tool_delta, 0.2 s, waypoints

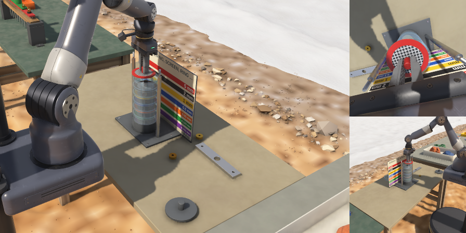R -84 695 1444, 0 100 1, -59 -1 81, 15. Base. Camera 975, 3 53 85, 100 -5 0

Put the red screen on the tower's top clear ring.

R487502504500499500492
